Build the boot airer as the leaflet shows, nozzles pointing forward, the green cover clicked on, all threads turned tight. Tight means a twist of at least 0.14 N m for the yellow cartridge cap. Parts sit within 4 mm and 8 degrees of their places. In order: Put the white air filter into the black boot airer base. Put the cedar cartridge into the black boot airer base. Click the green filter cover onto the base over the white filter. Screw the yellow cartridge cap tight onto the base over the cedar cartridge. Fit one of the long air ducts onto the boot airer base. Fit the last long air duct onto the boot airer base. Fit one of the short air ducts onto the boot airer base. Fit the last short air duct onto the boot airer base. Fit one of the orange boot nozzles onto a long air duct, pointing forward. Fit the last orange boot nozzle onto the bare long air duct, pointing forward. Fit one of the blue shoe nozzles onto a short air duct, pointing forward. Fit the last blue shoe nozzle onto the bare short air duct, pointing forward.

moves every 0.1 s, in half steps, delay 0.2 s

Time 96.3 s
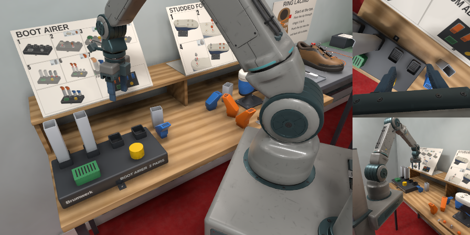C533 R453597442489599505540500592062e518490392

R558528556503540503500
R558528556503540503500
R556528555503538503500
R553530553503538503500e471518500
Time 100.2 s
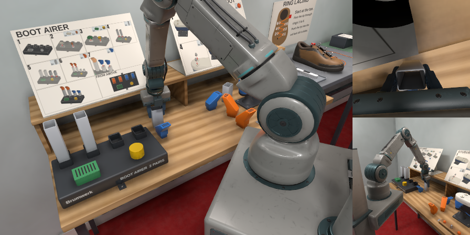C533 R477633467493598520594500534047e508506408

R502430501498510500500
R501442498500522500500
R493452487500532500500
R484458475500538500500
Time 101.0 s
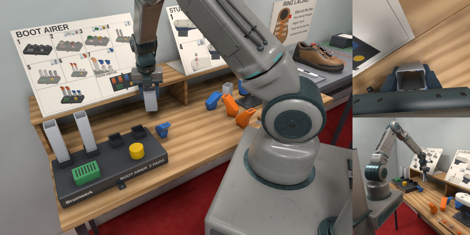C533 R472611460500598521600500500047e506498388

R458486444500542498500e448530418
R455488441500542500500e450534419
R455486439500540500500
R457486440498540500500
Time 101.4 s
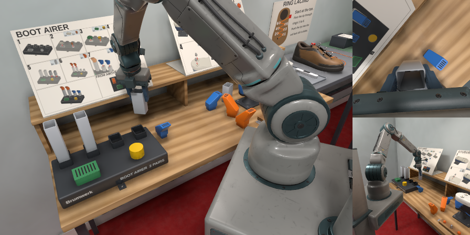C533 R463607449506598520596500471047e500501374

R458488442498540500500
R458492444500542500500
R459496446500542500500
R462502449500542500500
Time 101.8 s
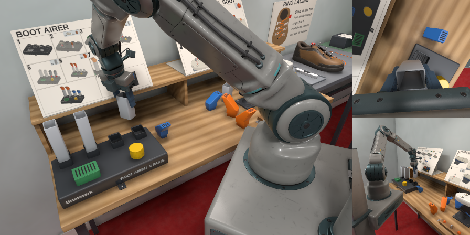C533 R454605438510598518585500448047e496503366

R469512454498540500500
R475520463498540500500
R484534477500536500500
R493546489500530500500
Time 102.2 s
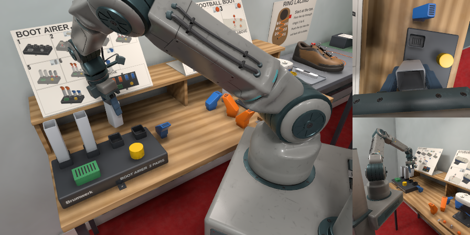C533 R446606428515598514567500425047e492509359

R501550496500520500500
R504544501499512502500
R504526501
hold
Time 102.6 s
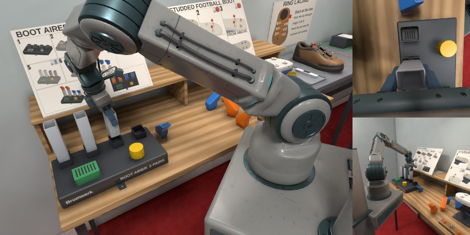C533 R445614425518598511551500414047e487516358

hold
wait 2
R505502503
R505506503501500498500
R507510503
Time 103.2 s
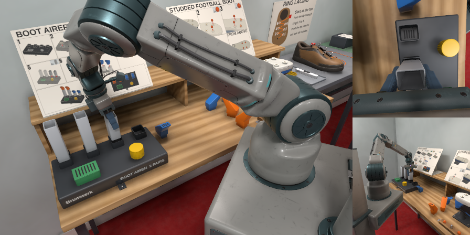C533 R445616425517598510550500414047e486517358

R507512503501500496500
R507512503
R505512503
R502510501
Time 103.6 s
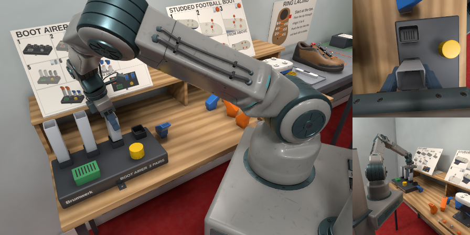C533 R445619425520597511550500414047e485519358

R504502499
R504500501
hold
R502500501500500500500
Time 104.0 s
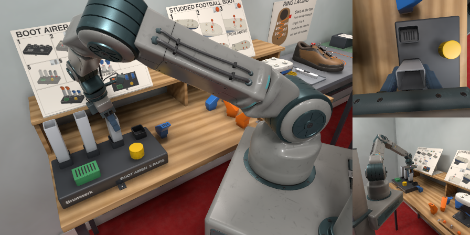C533 R445619425520597512550500414047e485519358

hold
R502502501
hold
R502500501
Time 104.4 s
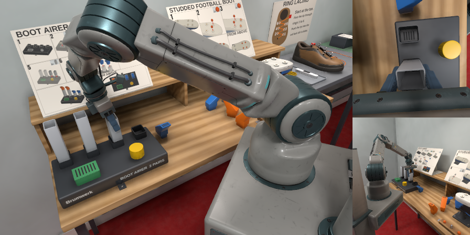C533 R445619425520597512551500414047e485519358

R500498500
R500502500500498502500
R502506500
R502510500
R502512501
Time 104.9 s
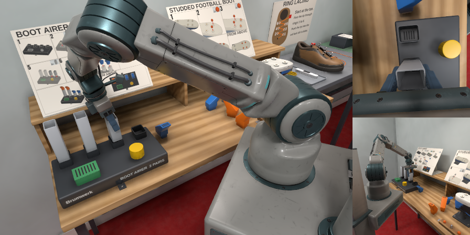C533 R445619425519597512551500414047e485519358

R502514501
R504514501
R504512501
R504512501
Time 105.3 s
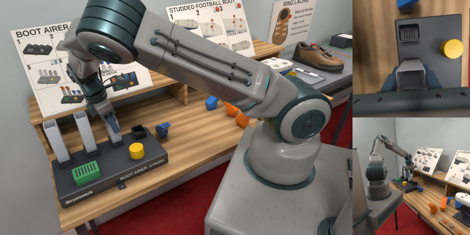C533 R445621425519597512551500414047e484520358

R504514501
R504514501
R504512501
R504512501
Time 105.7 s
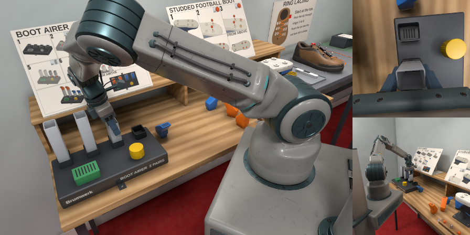C533 R445624425519597512551501414047e484521358

R504512501
R502512501
R504500501
hold
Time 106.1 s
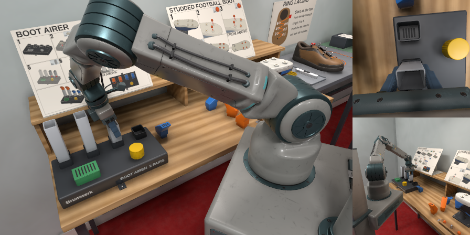C533 R445625425519597512551501414047e483522359

hold
hold
hold
hold
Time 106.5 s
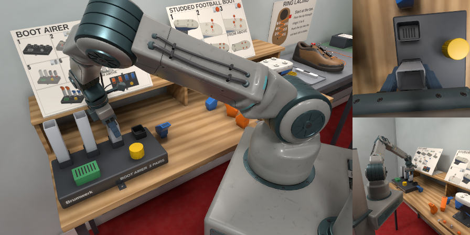C533 R445625425519597512551501414047e483522358

R502502501500500500512
hold
hold
R504500501
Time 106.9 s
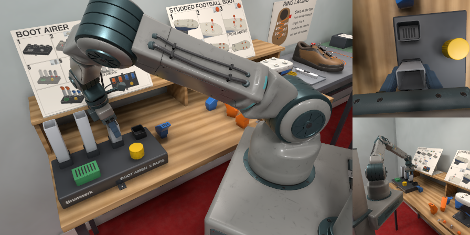C533 R445625425519597512551501414059e483522359

R504488501
R504466501
R502446501
R505432503
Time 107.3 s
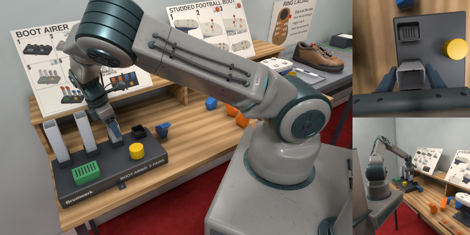C533 R445622425519597512551501414059e484520358

R515436511500500498491
R537452526503498495500
R562472547504494491500
R582486563506492488500
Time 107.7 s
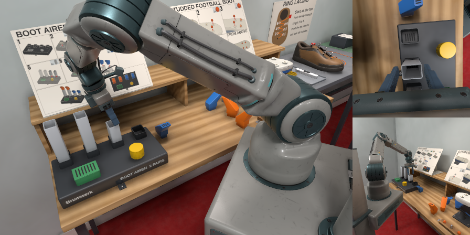C533 R446611426520597512551500414050e487515358

R595494574507492488500
R600500577509490488500
R600504575509490488500e490514509
R598506578509490488500
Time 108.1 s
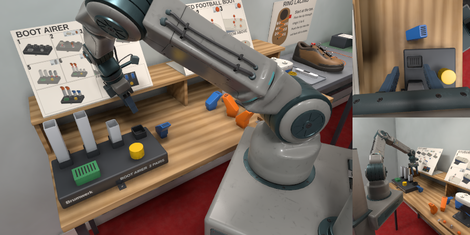C533 R463608439526595518556500417050e490511361

R598508578509490488500
R598506578509490488500
R600506575509492488500
R598508576512492489500
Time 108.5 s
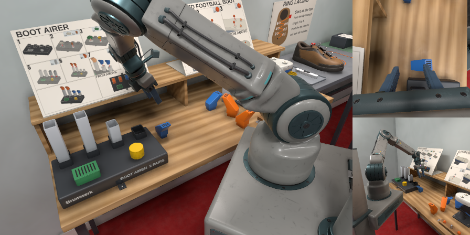C533 R485609456534590527562500422050e490511369

R598508576512490489500
R598508578510490489500
R598506578509490488500
R598508578512490489500
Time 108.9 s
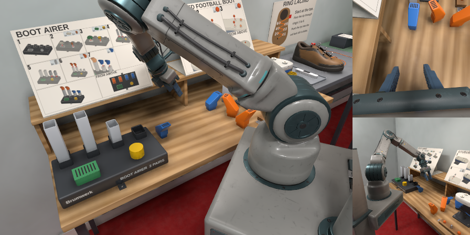C533 R502610469538586535567500426050e490512375

R598506576512490489500
R598506576512490489500
R598508576512490489500
R596508576512490489500
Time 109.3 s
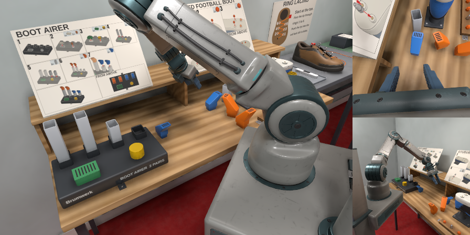C533 R521611484542580543572500430050e492514387

R596506576512492491500
R596508578512492491500
R598510578512490491500
R596514576512490491500
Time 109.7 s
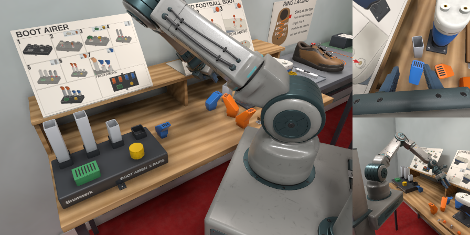C533 R543612501545572553576500435050e497518405

R590520571512490491500
R576530560510492491500
R553536543507494494500
R526542523
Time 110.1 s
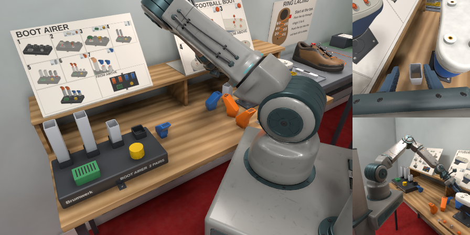C533 R561615515546564561580499440050e504524421

R510538508
hold
R502510500
hold
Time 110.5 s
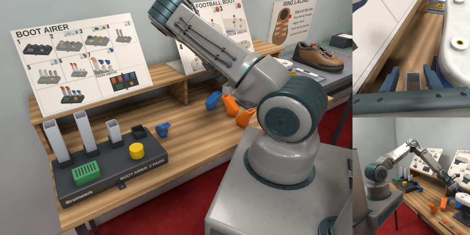C533 R564622518546563563581499442050e504529425

hold
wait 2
R503510497500504502500
R503520495500508502500
R503528495
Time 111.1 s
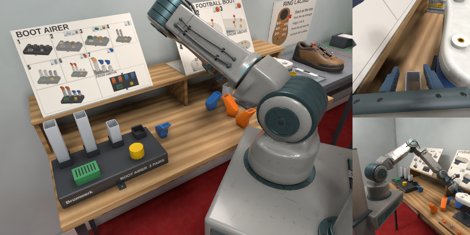C533 R564622518546563563581500441050e504530425

R503532497500504500500
R504534499
R502536501
R502534501
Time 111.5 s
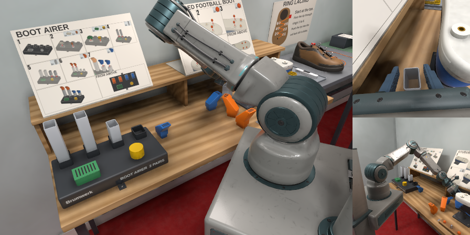C533 R564626516548563561579500438050e502534426

R502530501
R504520501
hold
hold
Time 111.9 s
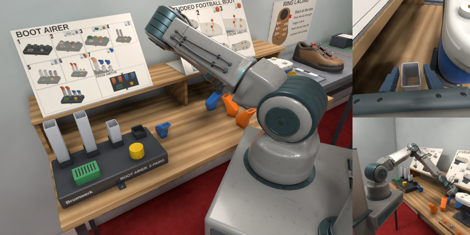C533 R564633517548563561578500438050e501540427

hold
R502504500500500500472
hold
hold
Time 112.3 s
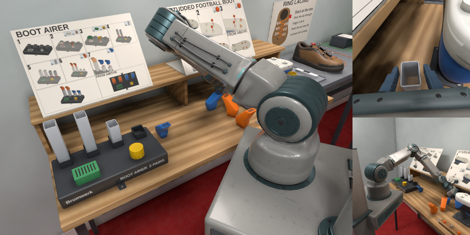C533 R564633516548563561578500438050e501540427

hold
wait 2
R502478501
R502452501
R502418500
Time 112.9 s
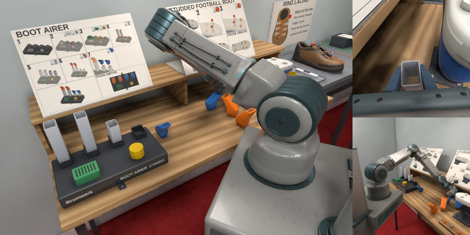C533 R564633516548563561578500438035e501540427

R497400495498498500500
R480398484498492500500
R462414470500486500500
R438444453500478500500
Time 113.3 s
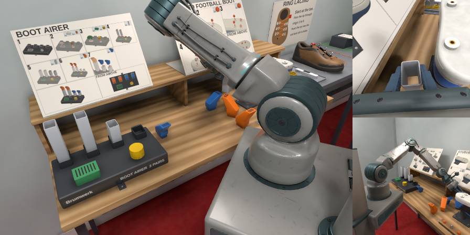C533 R563615516547563562579500439035e503527422

R420468440500472500500
R410488432500468500500
R408498429500466500500
R406504429498466500500
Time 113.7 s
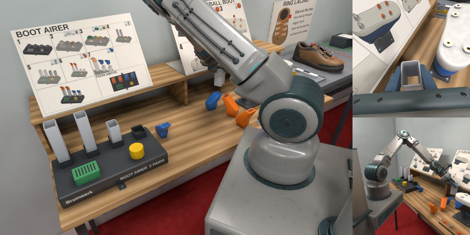C533 R546603503534563570590501456035e502510404

R406504429498468500500
R406504429500468500500
R405504428500466500500
R405504428500466500500e473500385
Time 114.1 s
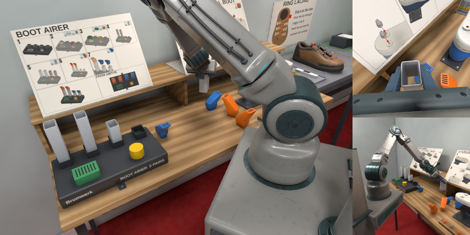C533 R526603489517563576597500477035e500504388

R407504427498466500500
R405504428500466500500
R405502428500468500500
R407504427500468500500
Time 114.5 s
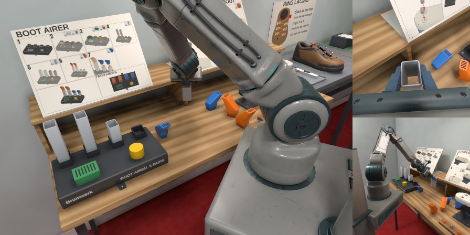C533 R505603473499563578600500501035e499501372

R405502428500466500500
R407504425500466500500
R405502426498466500500
R405504426498466500500
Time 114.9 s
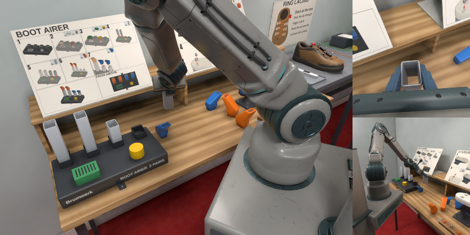C533 R485603458481563576597500524035e501499358

R408508429500466500500e495520425
R422520436500472500500
R437530449500478500500
R465540473500486500500
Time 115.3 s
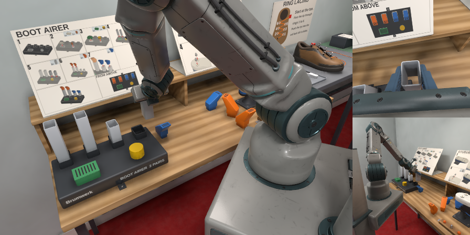C533 R466605443465563569589500545035e502499349

R488544493
R502532501
hold
hold
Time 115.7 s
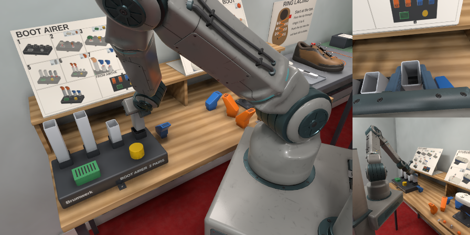C533 R461612439461563567586499551035e497505348

hold
hold
hold
hold
R505500505
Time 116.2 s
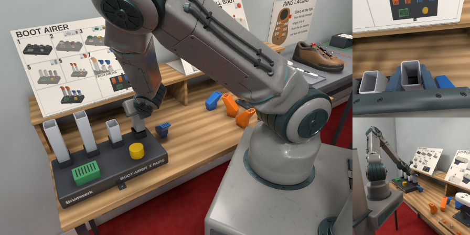C533 R461612439461563567586500551035e497505348

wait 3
R503502503
R501504504502500501500
R500508502503500503500
R498508500505500505500
R500510502505500505500
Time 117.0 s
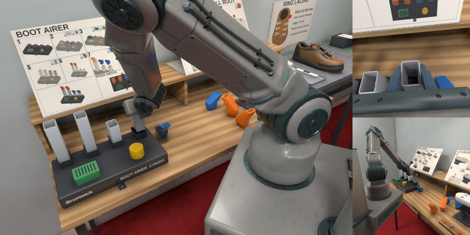C533 R461612439461562567586500551035e496506348

R501510504
R503512503
R503514503
R502500501
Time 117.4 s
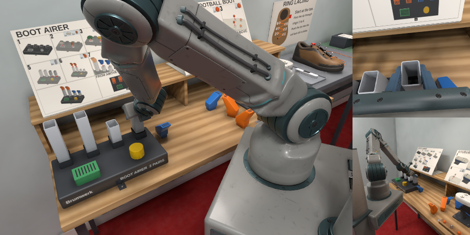C533 R460614439459559569586500551035e494510346

hold
hold
hold
R505502503
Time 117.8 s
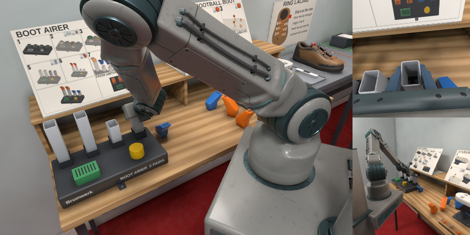C533 R460614439459560569586500551035e494509346

hold
hold
R506500499500498498500
hold
R506506499
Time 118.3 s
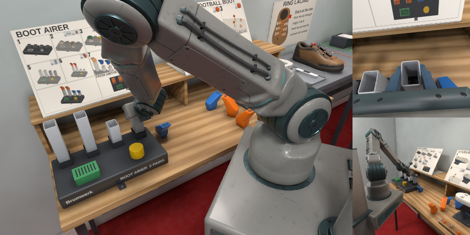C533 R461614439459560569586501551035e494509346

R505512503
R503514503
R503512503
R503514503
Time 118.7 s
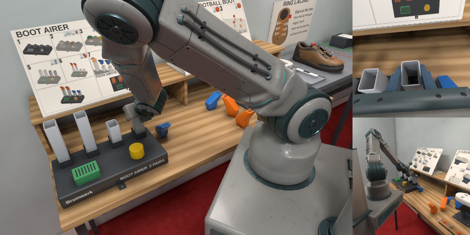C533 R461615438459560568586500552035e494510346

R503514503
R503514503
R503512505
R503514505
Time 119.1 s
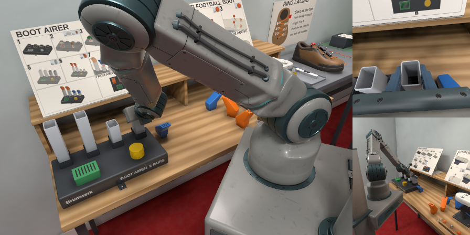C533 R461617438459560568586500552035e492511346

R503514503
R503514503
R503512503
R503514503
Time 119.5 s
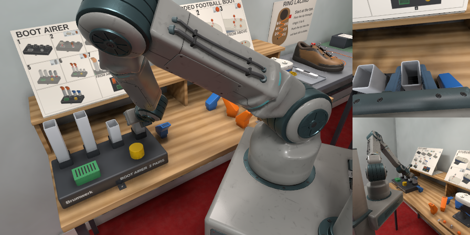C533 R461620438459561568586500551035e491513346

R502502501500500500500
hold
hold
hold
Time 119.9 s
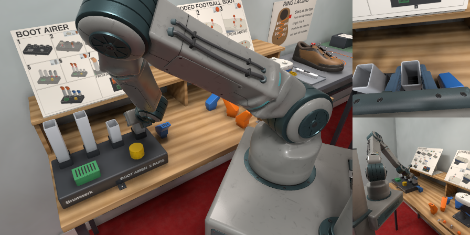C533 R461620438459560568586500551035e490514346

hold
hold
R503502505500500500512
hold
hold
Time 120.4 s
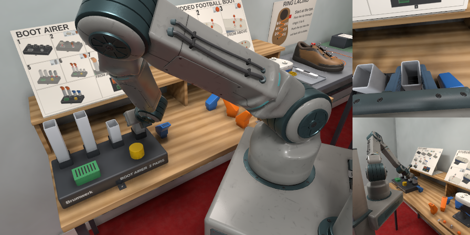C533 R461620438459560569586500551035e490514346

R505500503
R505490503
R505470503
R507450503
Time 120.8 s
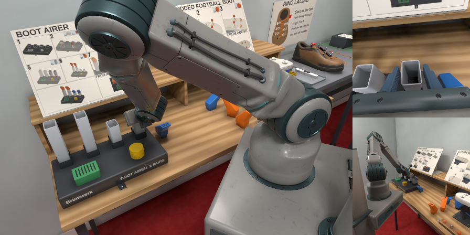C533 R461620438459560568586500551047e491513347

R511432504498500500500
R527432508495500497519
R555442516488500494500
R584462524483500490500
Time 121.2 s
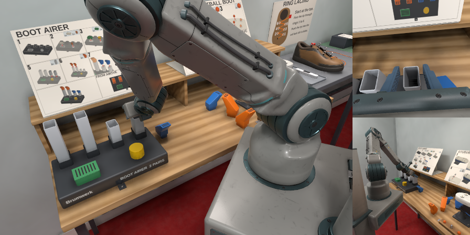C533 R461609438459561568586500551047e501501348

R603478527479500488500
R614494529476500487500
R618504530476500485500
R612508530478500485500
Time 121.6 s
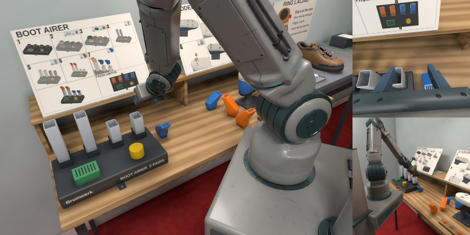C533 R478601442464571560586500551066e520485364

R597510527480500486500e556478545
R586512525483500490500e547486536
R571510525486500491500e540490530
R552504521490500494500
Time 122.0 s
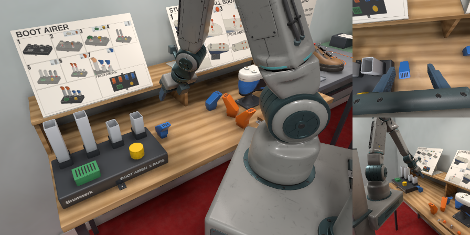C533 R499602446471582549586500552066e537478378

R537500516493500496500
R527502512495500497500
R528500514495502497500
R528498514495500497500
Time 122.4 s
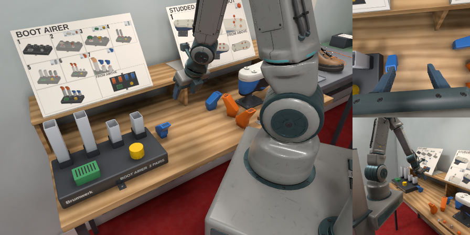C533 R507603448474586543585500552066e543477382

R528498514495500497500
R527498512495500497500
R527498510495500495500
R529496510495500495500
